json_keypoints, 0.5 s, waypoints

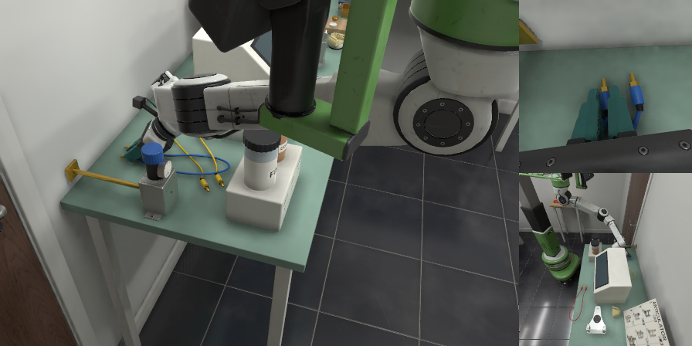R 1023 -61 879, 63 34 -70, 47 -88 0, 13. Base. Camera 267 530 1644, 39 -64 -67, -83 -56 4
{"arm": {"points": [947.1, -101.7, 962.5, 1015.5, -46.9, 878.9, 1030.8, -75.8, 879.0]}, "base": [0.0, 0.0, 0.000]}

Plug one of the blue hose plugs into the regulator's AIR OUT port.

{"arm": {"points": [940.1, -105.2, 994.4, 1011.4, -55.8, 910.8, 1021.0, -73.9, 910.9]}, "base": [0.0, -0.4, 0.001]}
